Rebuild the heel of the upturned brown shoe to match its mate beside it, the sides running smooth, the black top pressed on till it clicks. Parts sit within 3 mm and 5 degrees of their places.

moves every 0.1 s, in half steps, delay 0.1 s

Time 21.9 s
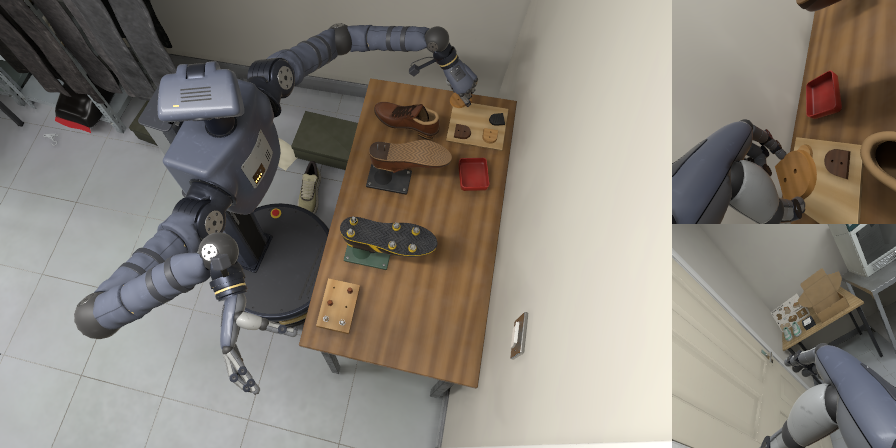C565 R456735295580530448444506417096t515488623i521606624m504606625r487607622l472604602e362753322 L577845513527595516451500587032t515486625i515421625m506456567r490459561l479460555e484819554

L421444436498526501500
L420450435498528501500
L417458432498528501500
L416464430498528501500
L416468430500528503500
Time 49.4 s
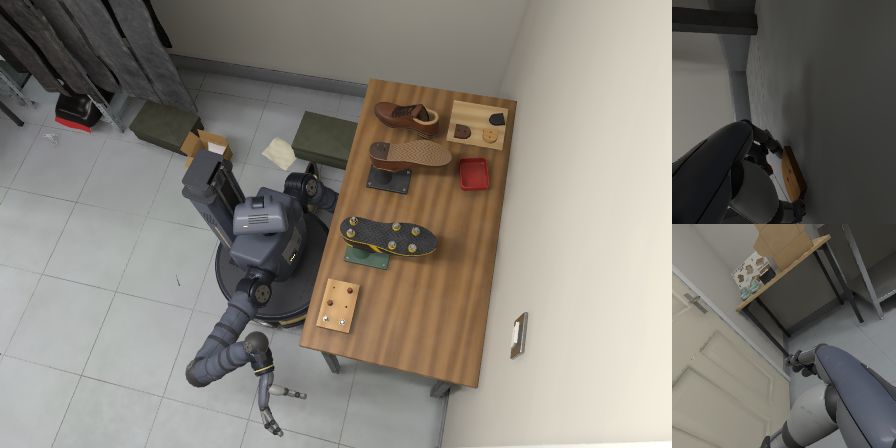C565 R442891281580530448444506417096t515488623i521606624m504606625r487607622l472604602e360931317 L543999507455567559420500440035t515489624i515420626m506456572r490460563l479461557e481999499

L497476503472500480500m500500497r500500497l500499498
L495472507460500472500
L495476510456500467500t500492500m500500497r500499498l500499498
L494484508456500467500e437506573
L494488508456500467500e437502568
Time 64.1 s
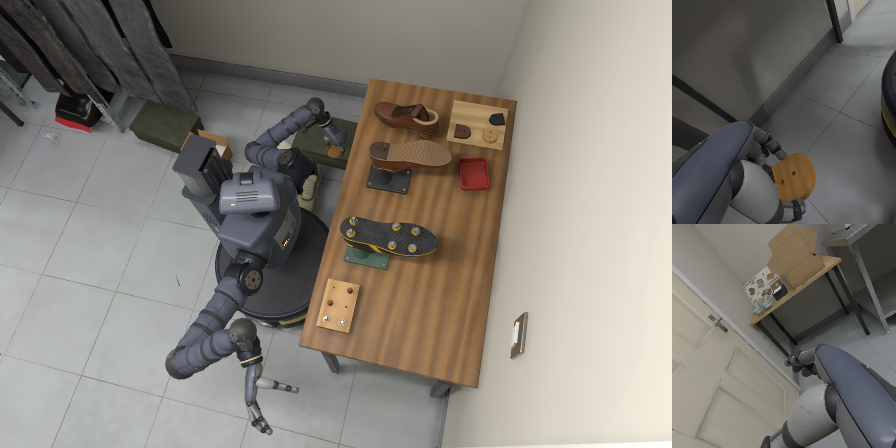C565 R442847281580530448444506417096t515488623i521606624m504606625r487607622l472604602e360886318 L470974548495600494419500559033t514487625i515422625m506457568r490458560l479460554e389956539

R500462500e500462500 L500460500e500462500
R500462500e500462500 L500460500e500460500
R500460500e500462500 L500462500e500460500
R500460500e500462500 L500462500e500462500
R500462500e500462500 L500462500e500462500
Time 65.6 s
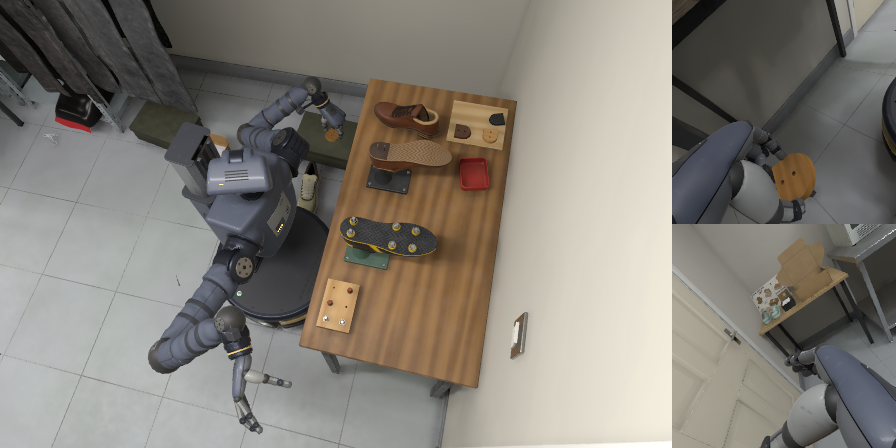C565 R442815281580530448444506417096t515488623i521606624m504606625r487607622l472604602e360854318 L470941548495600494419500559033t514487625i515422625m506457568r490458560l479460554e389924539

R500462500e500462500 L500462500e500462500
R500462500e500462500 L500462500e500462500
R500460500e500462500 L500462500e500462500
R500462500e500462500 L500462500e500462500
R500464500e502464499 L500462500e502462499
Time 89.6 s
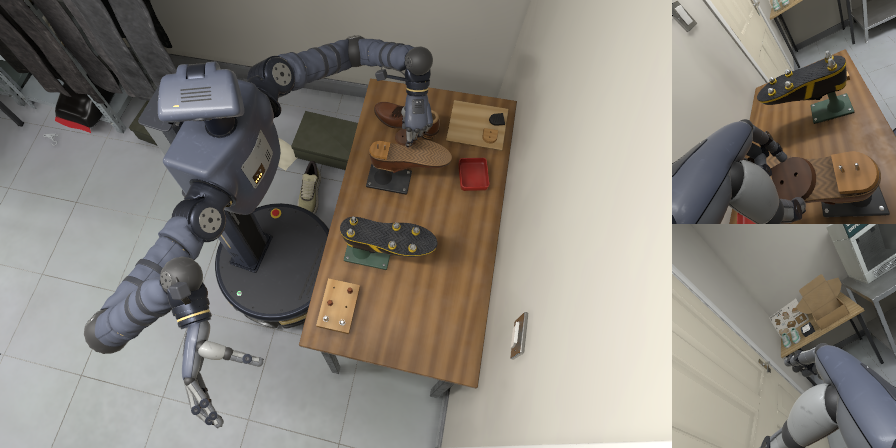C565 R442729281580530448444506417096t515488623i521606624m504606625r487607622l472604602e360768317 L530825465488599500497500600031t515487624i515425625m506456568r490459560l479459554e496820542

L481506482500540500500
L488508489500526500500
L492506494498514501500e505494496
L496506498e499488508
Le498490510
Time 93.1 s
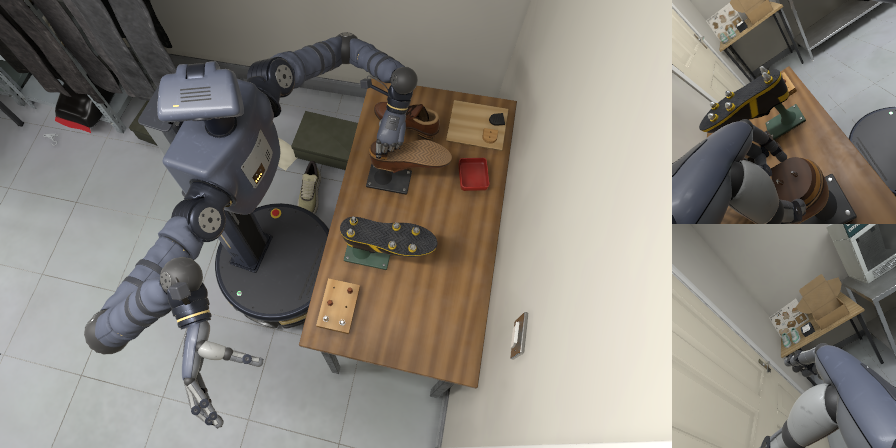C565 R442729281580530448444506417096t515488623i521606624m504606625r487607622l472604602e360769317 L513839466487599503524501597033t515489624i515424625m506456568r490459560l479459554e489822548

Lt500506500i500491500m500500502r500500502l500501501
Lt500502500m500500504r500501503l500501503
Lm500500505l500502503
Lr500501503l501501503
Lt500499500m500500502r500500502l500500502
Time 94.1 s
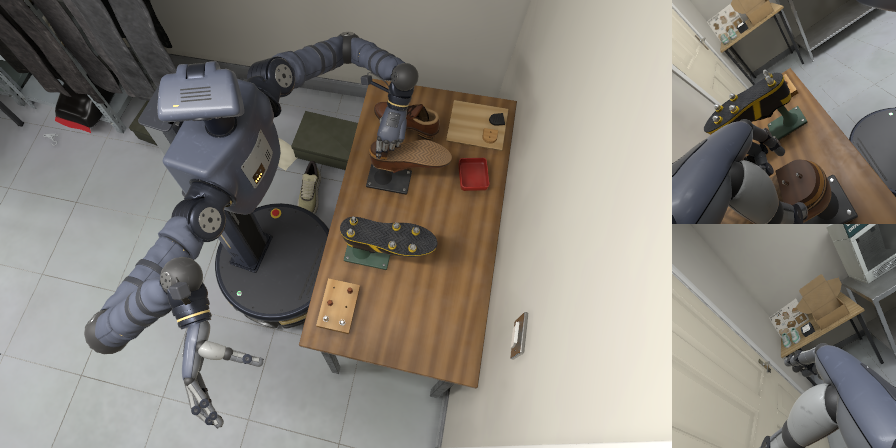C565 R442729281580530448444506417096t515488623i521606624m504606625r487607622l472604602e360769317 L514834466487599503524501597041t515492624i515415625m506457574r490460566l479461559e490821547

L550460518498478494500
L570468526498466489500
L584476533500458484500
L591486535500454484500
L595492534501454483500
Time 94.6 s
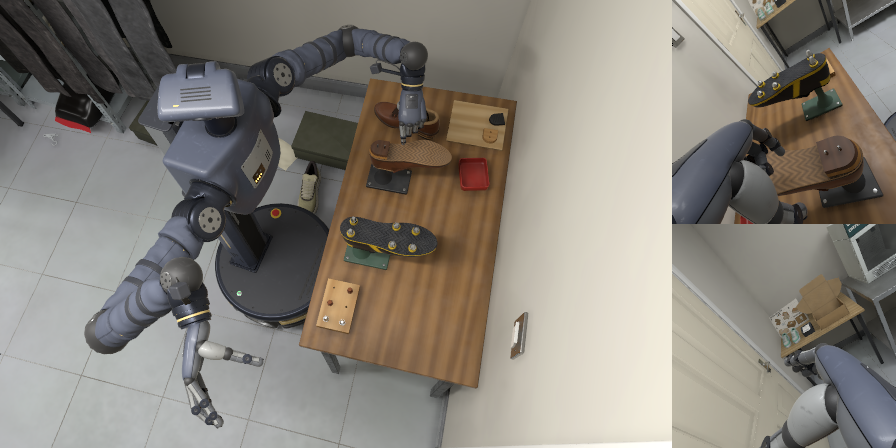C565 R442729281580530448444506417096t515488623i521606624m504606625r487607622l472604602e360769317 L531825473496600499497501600041t515492624i515415625m506457574r490460566l479461559e491816549

L598498534504456483500
L600502533505456485500
L600508533505456485500
L598510534507456483500
L597512532508456485500
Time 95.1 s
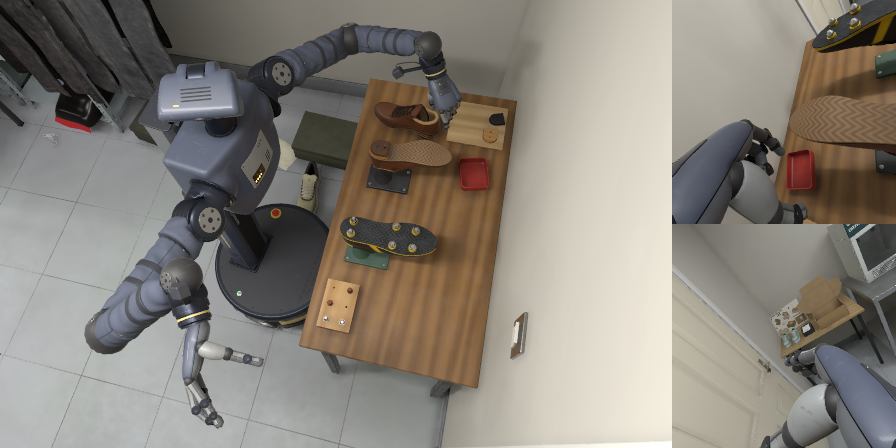C565 R442729281580530448444506417096t515488623i521606624m504606625r487607622l472604602e360769317 L559825483509600504456500590041t515492624i515415625m506457574r490460566l479461559e493814549

L598514531509456487500
L600518530509454487500
L599520528512454487500
L596522528514454488500
L593524528514454488500
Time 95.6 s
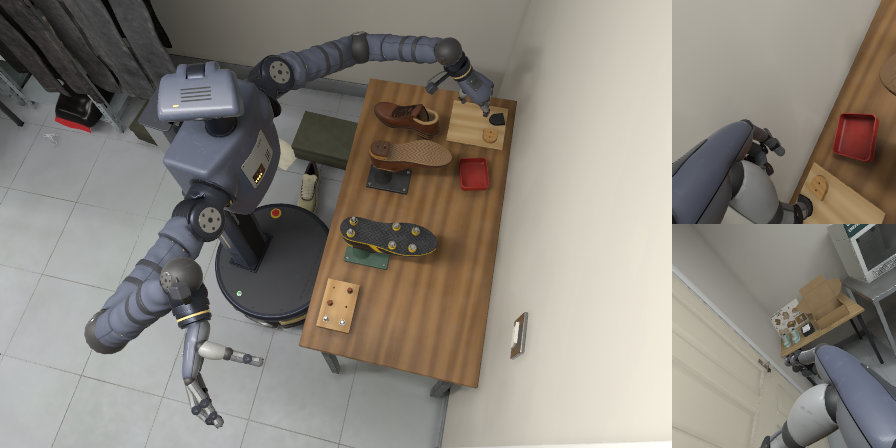C565 R442729281580530448444506417096t515488623i521606624m504606625r487607622l472604602e360769317 L586830492515597519423500563041t515492624i515415625m506457574r490460566l479461559e500814541

L585526525515454490500
L572526519516456491500
L556524513515464493500
L536524508510474494500
L520518504507484496500
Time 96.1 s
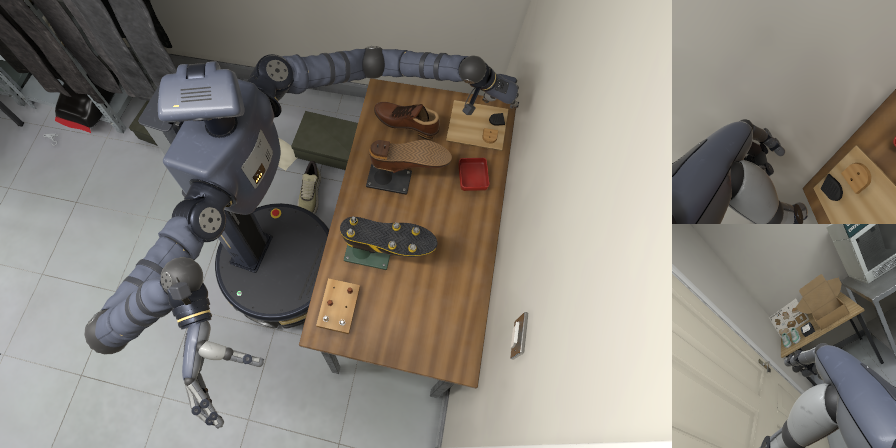C565 R442729281580530448444506417096t515488623i521606624m504606625r487607622l472604602e360769317 L605836499511593535404500529041t515492624i515415625m506457574r490460566l479461559e509814526

hold
hold
hold
hold
R500504500 L500504500
R500512500e500514500 L500514500e501512502
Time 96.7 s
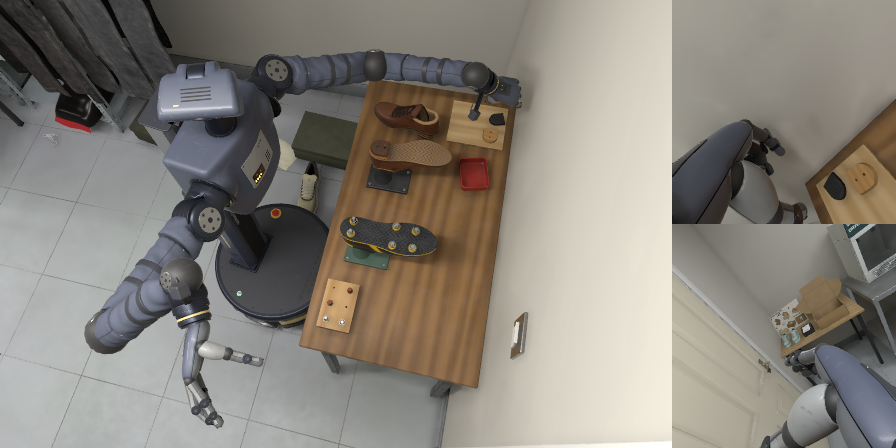C565 R442729281580530448444506417096t515488623i521606624m504606625r487607622l472604602e360769317 L607838499510592538403500525041t515492624i515415625m506457574r490460566l479461559e510814523

R500524500e498524501 L500526500e501526502
R500538500e498536501 L500538500e500538500
R500548500e503552495 L502546499e498542501
R500552500e506556495 L500550500e498546501
R500548500e503548497 L500546500e500546500
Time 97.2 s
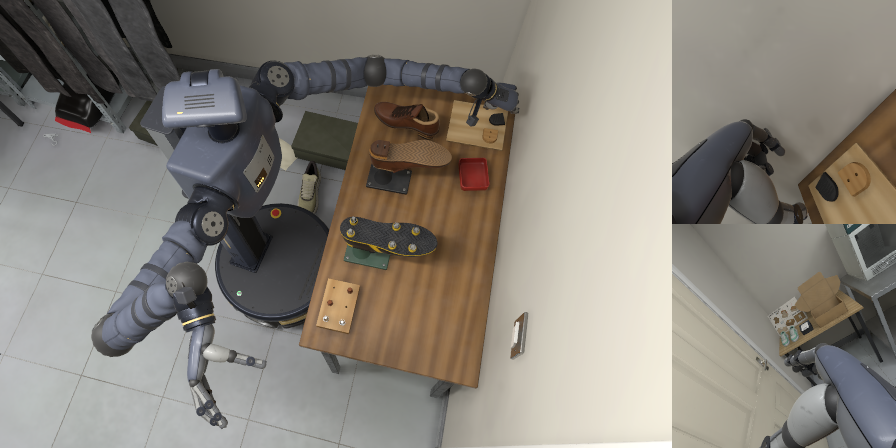C565 R442737281580530448444506417096t515488623i521606624m504606625r487607622l472604602e361778316 L607846499510592538403500525041t515492624i515415625m506457574r490460566l479461559e510821523

R500544500e502546499 L500546500e500546500
R498542501e500542500 L500544500e500544500
R500544500e500544500 L500544500e500544500
R500544500e500544500 L500544500e500544500
R500544500e500542500 L500544500e500544500
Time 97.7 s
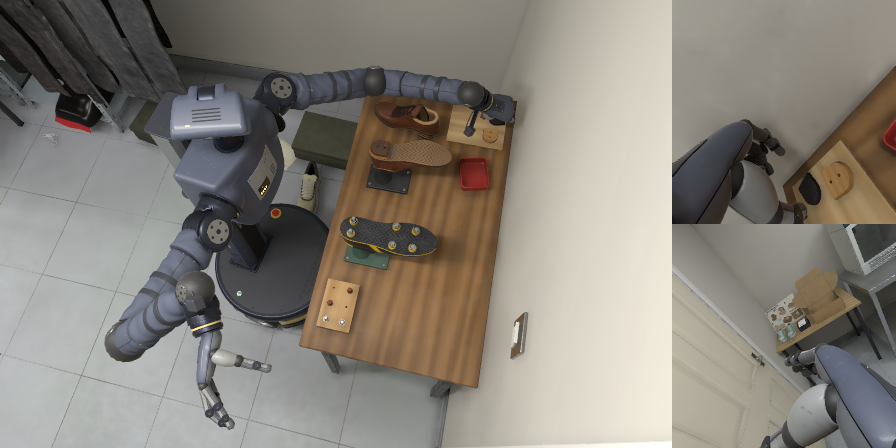C565 R442750281580529448444506417096t515488623i521606624m504606625r487607622l472604602e361791316 L607859499510592538403500525041t515492624i515415625m506457574r490460566l479461559e510834523

R500540500e498540501 L500540500e500542500
R498540501e498540501 L498540501e500542500
R498540501e498540501 L498538501e500542500
R500534500e494528505 L500532500e500538500
R500520500e494514508 L500520500e503528500
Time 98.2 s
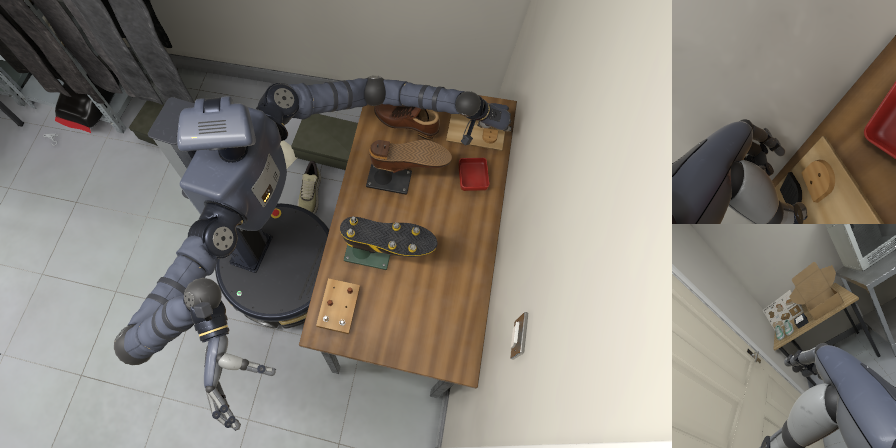C565 R442762281580529448444506417096t515488623i521606624m504606625r487607622l472604602e361802316 L607871499510592538403500525041t515492624i515415625m506457574r490460566l479461559e510846523

R498506501
hold
L500500500
hold
hold
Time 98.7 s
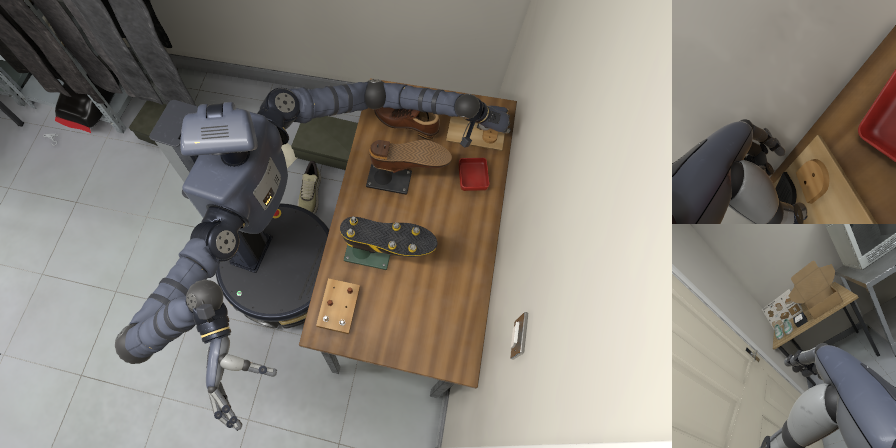C565 R442764281580530448444506417096t515488623i521606624m504606625r487607622l472604602e360804317 L607873500510592538403500525041t515492624i515415625m506457574r490460566l479461559e510849523

L501516504
R500500500 L502530509t501496500i501505500m500500499r500500499l500500499
L504534510497498500500t500498500i500503500m499500500r500500501l500500501
L502532509t500497500i500503500m500500499r499500500l501500500
L501528504500500500500t500495500i500505500m500500497r500499498l501499498
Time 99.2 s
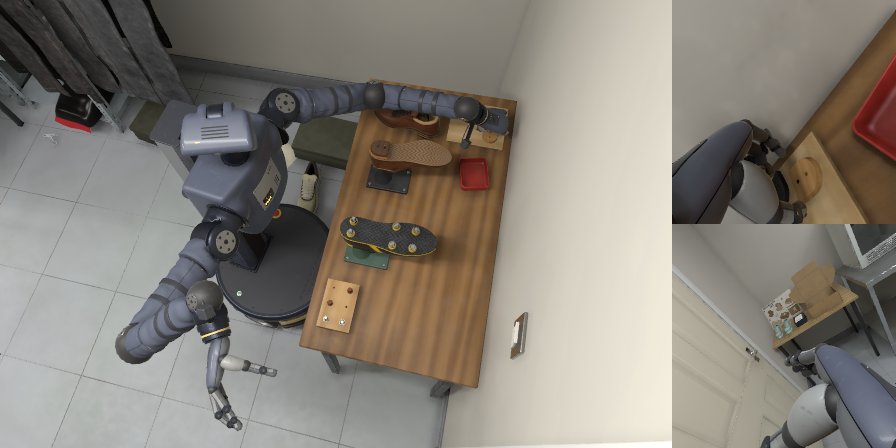C565 R442764281580530448444506417096t515488623i521606624m504606625r487607622l472604602e360804317 L607878501510592537403500524037t515490624i515418625m506457574r490460565l478461559e509851523

L500524503t500499500i500499500m500500501r500499500l501500500
L500520500i500498500r500500501l500500501
L500514500m500500502
L500506500
hold
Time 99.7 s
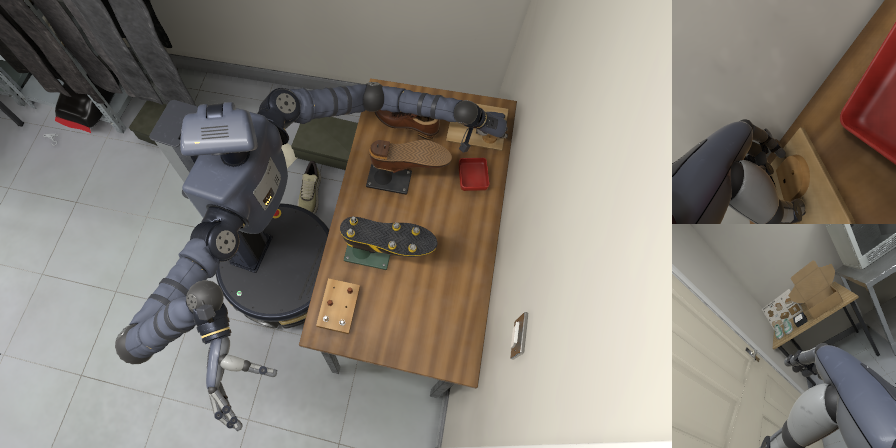C565 R442764281580530448444506417096t515488623i521606624m504606625r487607622l472604602e360804317 L608884501510592537403500524036t514488624i515418625m506457574r490460566l479461560e509853523

Lt501501500
hold
Lt501496500i500504500
Lt501495500i500505500
hold
Li500505500
Lt501496500i500505500
Lt501496500i500505500
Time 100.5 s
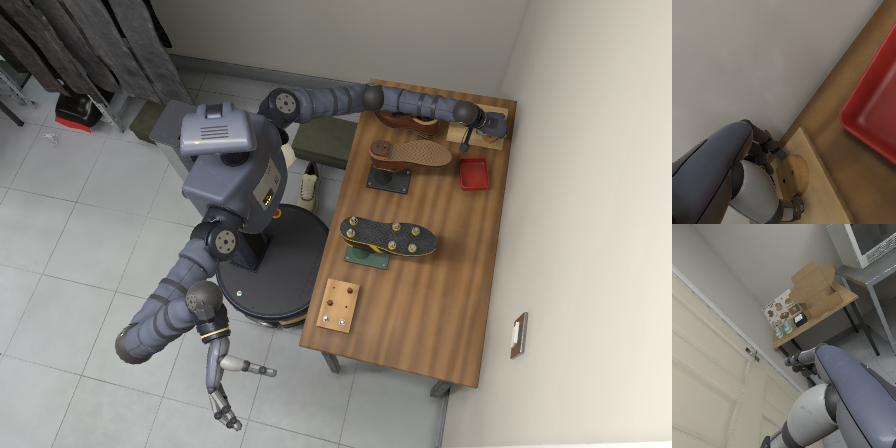C565 R441764281580529448444506417096t515488623i521606624m504606625r487607622l472604602e361804317 L607884501510592538403500524031t514486624i515422625m506457574r490460566l479461560e509853523

Lt501495500i500505500
Li500506500
Lt502499500i501501500
Lt501496499i501505499m500500499r500500499l500500499
L501504502t501495499i501506499m500500497r500500497l500500497
L500498500t501494499
L500488500m500500497r500500497l501500497
L497470500t501495500m500500497r500500497l501499498
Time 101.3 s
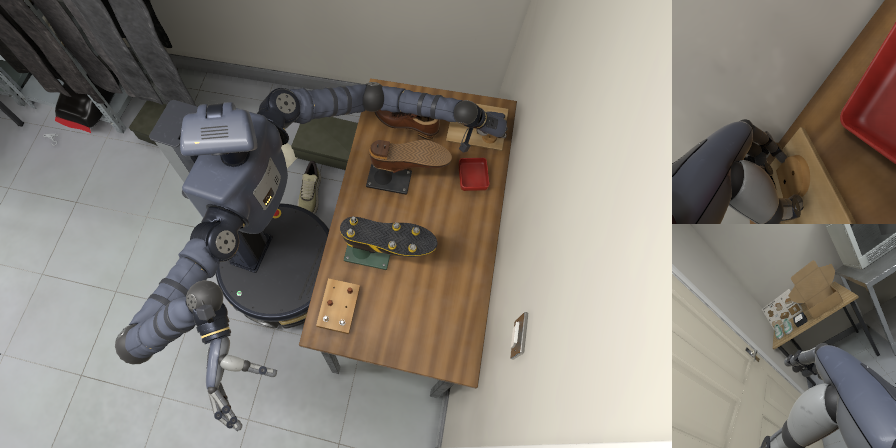C565 R442764281580530448444506417096t515488623i521606624m504606625r487607622l472604602e361804317 L607884501510592538403500524027t514483624i515426625m506457572r490460564l478461557e509853523

L494452500500502500500
L486432496500508500500m500500498r500499498l500499499
L477416491500514500500
L463406487500522500500
L450402482498530501500
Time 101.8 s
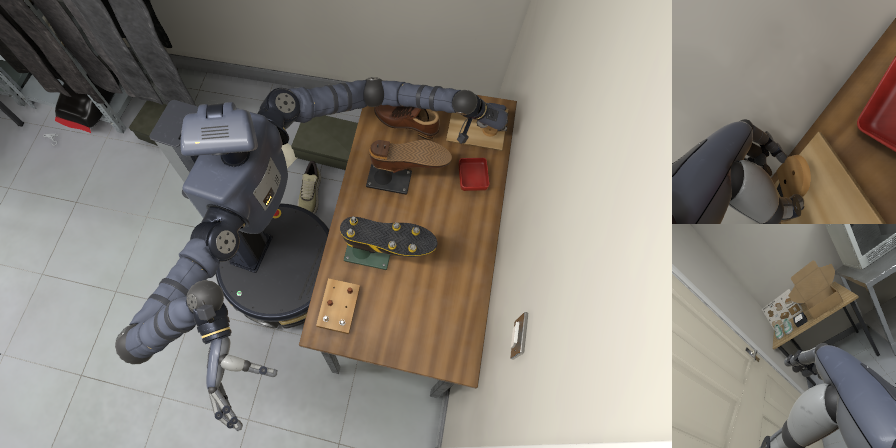C565 R442764281580530448444506417096t515488623i521606624m504606625r487607622l472604602e360804317 L605869500512592537405501530027t515483624i515426625m506457568r490459560l479460555e509849526

L435406477498536501500
L424414473500538500500e486472542
L417424471501540502500e483478538
L413434470500540503500e485482532
L407444466500542503500
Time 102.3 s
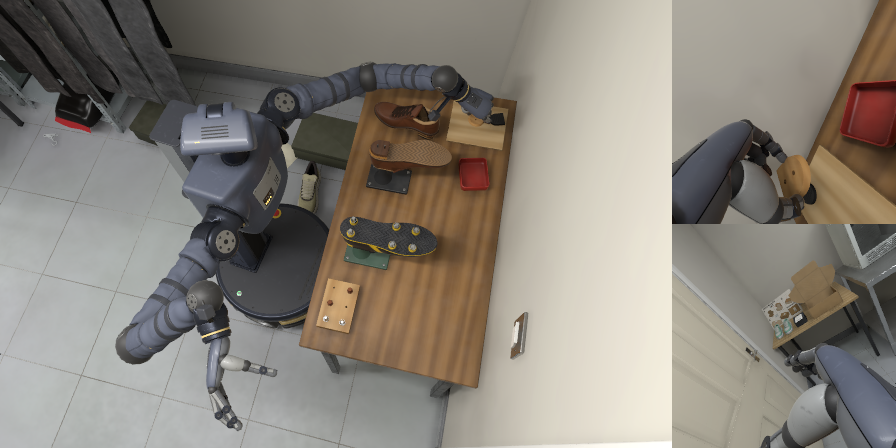C565 R442764281580530448444506417096t515488623i521606624m504606625r487607622l472604602e361804316 L587844494524592531420501559027t515483624i515426625m506457568r490459560l479459555e506842536

L405448463498542501500
L403454465498542501500
L400460464500544503500
L399468463500546503500t499495499m500499499
L399472463500546503500
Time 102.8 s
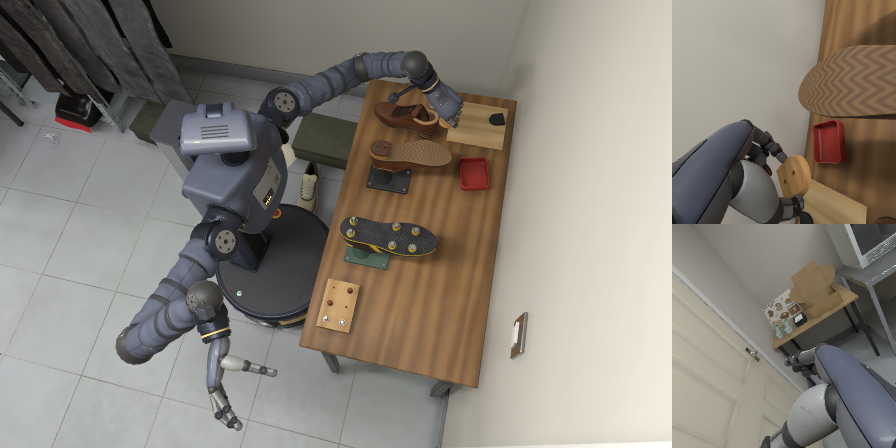C565 R442764281580530448444506417096t515488623i521606624m504606625r487607622l472604602e361804316 L561831483534592520449501586027t515483624i515426625m506457568r490459560l479459555e502839543

L399478463500546503500
L399482463498546501500
L399488463498548501500
L403494465500550503500
L417500469500546503500
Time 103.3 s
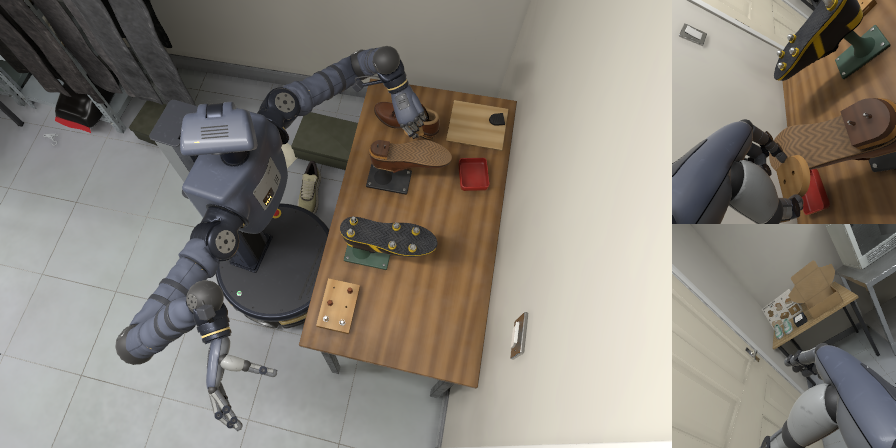C565 R442764281580530448444506417096t515488623i521606624m504606625r487607622l472604602e361804316 L534825473540592503491500600027t514483624i515426625m506456567r490459560l479459555e501839545

L437504476500540503500
L457508484500530503500
L474510491500520503500
L488508495
L496506498498502501500
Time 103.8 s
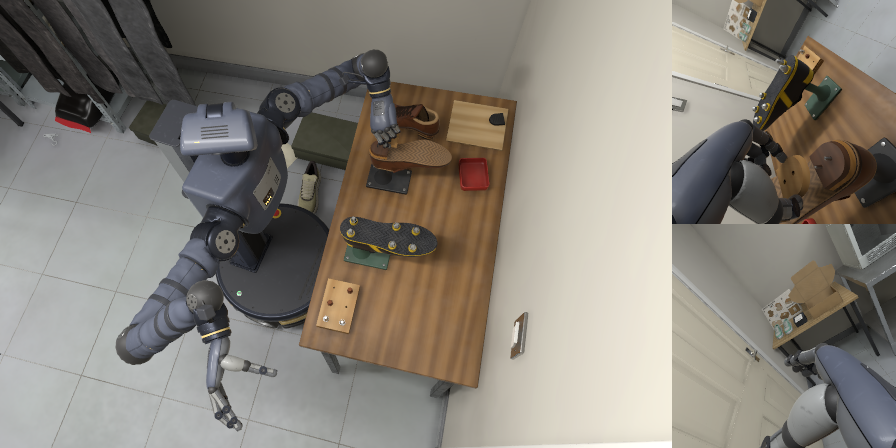C565 R442764281580530448444506417096t515488623i521606624m504606625r487607622l472604602e361804316 L518826467538592491523500597027t514483624i515426625m506456567r490459560l479459555e501841543

hold
hold
hold
L492504499
L482508500
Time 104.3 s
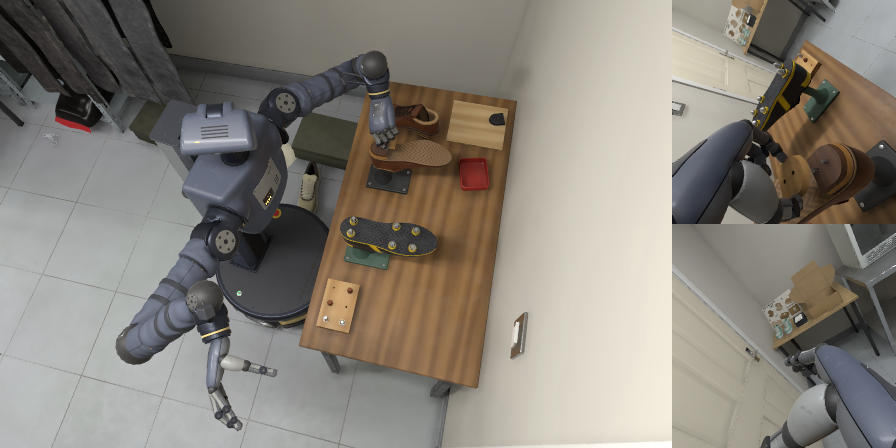C565 R442764281580530448444506417096t515488623i521606624m504606625r487607622l472604602e361804316 L518827466538592490524500597027t514483624i515426625m506456567r490459560l479459555e501842543

L477510504498500501500
L479510503
L486510502498498501500
L493512501
L496512501
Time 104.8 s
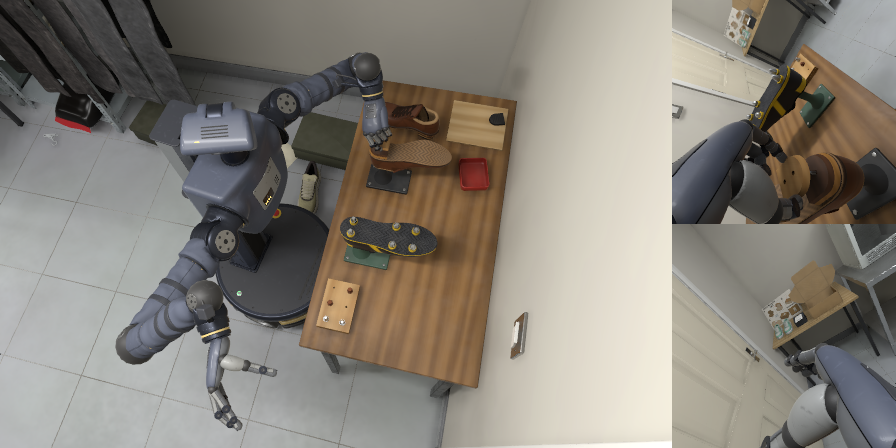C565 R442764281580530448444506417096t515488623i521606624m504606625r487607622l472604602e361804316 L513829467537592489523502597027t514483624i515426625m506456567r490459560l479459555e498843546

L498512501t501495500
L500510500
L500510500
L500510500
L500512500
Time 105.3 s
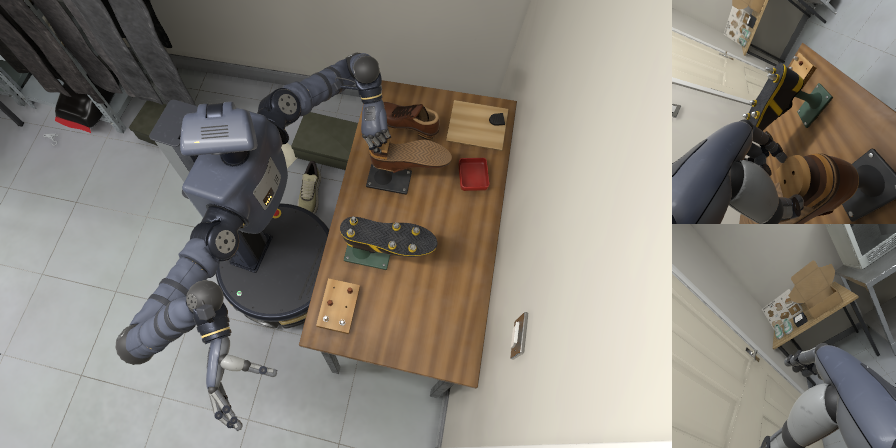C565 R442764281580530448444506417096t515488623i521606624m504606625r487607622l472604602e361804316 L512833467537592489523502597027t514483624i515426625m506456567r490459560l479459555e496845547

L500514500
L500514500
L500510500
L500506500
L500504500
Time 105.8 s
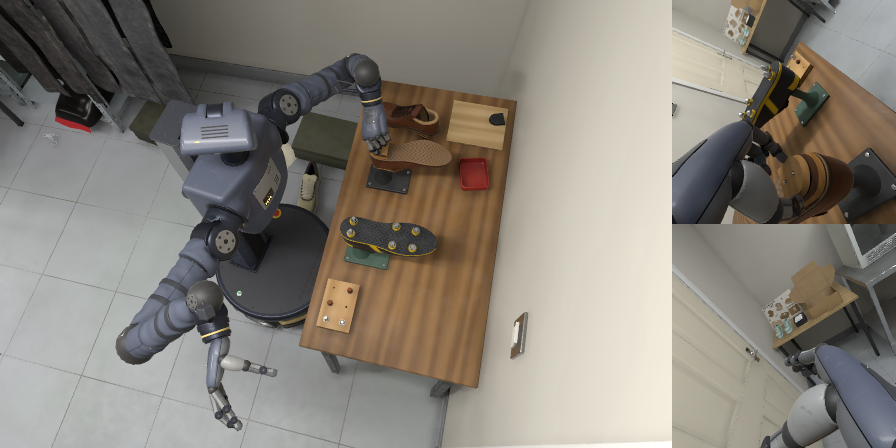C565 R442764281580530448444506417096t515488623i521606624m504606625r487607622l472604602e361804316 L512836467537592489523502597027t514483624i515426625m506456567r490459560l479459555e494847549

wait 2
Lt501496500i501504500
Lt500499500i500501500
Lt500501500i500499500
Lt500502500i500498500
Lt500503500i500497500
Lt500504500i500496500
Lt501505500i500493500m500501503r500500502l500500502
Lt501503500m500501505r500501504l500502503
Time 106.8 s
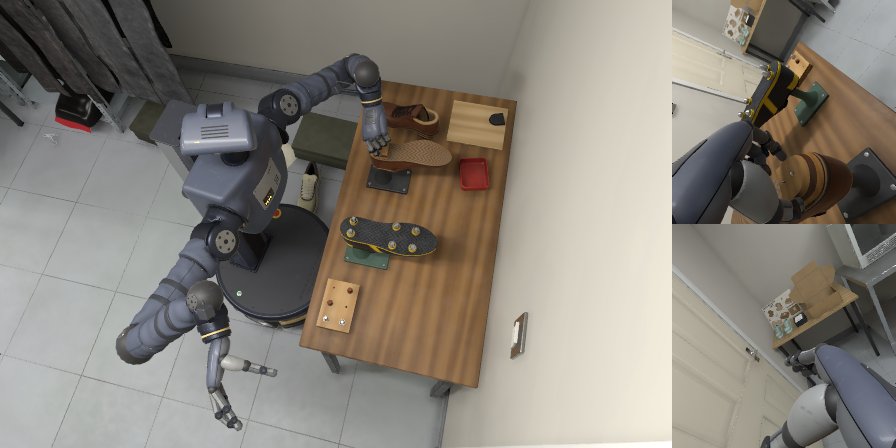C565 R442764281580530448444506417096t515488623i521606624m504606625r487607622l472604602e361804316 L512837467537592490523502597033t514487624i515423625m506456567r490459560l479459555e494847549

Lm500500505r500501504
Lm500500504r500500502l501501503
L500498500r500500502
L500488500
L501476502
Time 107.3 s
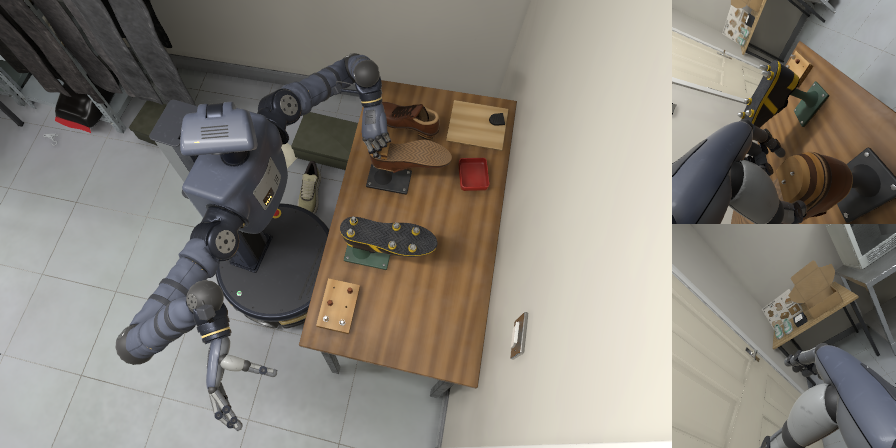C565 R442764281580530448444506417096t515488623i521606624m504606625r487607622l472604602e361804316 L512836467537592489523502597038t515490624i515417625m506457574r490460565l479461559e494847549

L510464505
L519460510500498500500
L541464520501484504500
L563470530502468511500
L581480538502458517500
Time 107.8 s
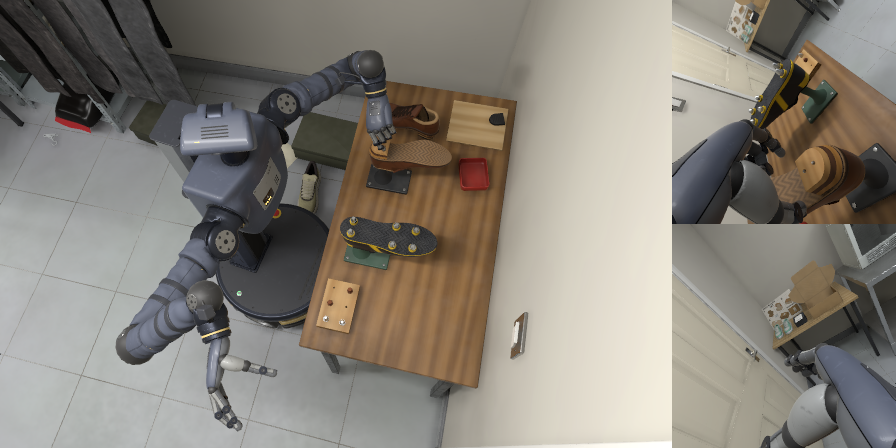C565 R442764281580530448444506417096t515488623i521606624m504606625r487607622l472604602e361804316 L517828469536593492518502598038t515490624i515417625m506457574r490460566l479461559e498842547

L590492543500454516500
L596502547500452516500
L599508550497452515500
L600514548496454514500
L600518548496454514500
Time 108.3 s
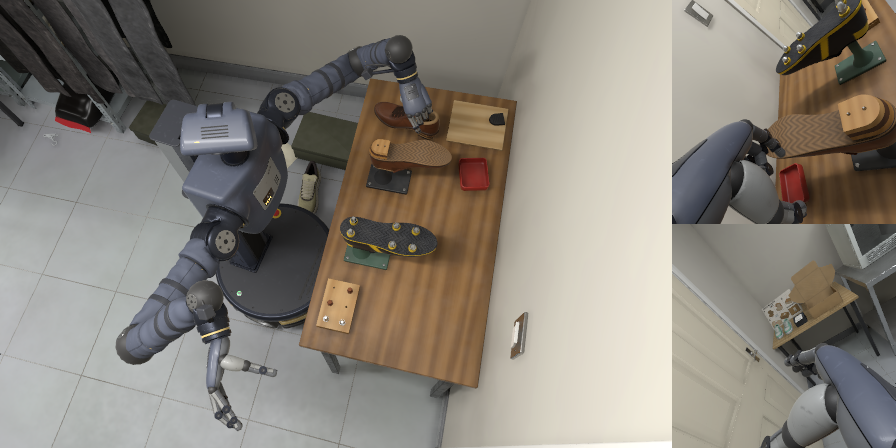C565 R442764281580530448444506417096t515488623i521606624m504606625r487607622l472604602e361804316 L541826482521598504476502597038t515490624i515417625m506457574r490460566l479461559e499837547

L599522550493456514500
L599526550492456512500
L597530548492456512500
L596534549492454512500
L594538548491454508500
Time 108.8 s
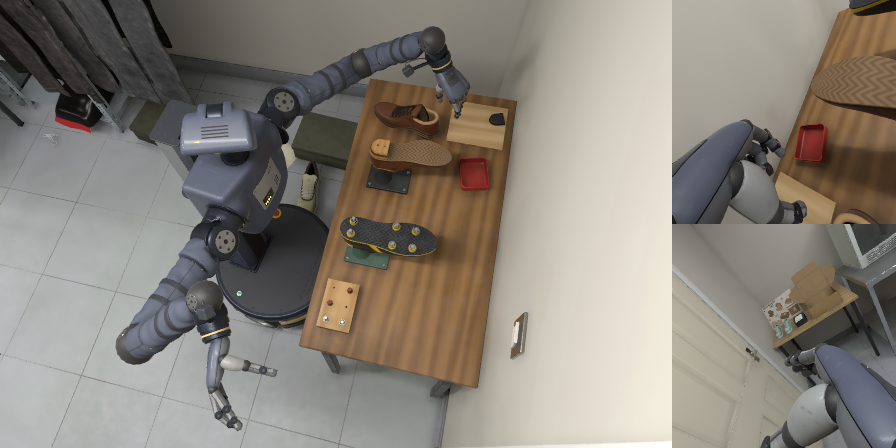C565 R442764281580529448444506417096t515488623i521606624m504606625r487607622l472604602e361804316 L567833495505600502438501579038t515490624i515417625m506457574r490460566l479461559e502837544

L594542548491456508500
L592544548488456508500
L590550546487454506500
L586556544485454505500
L583560544487456503500
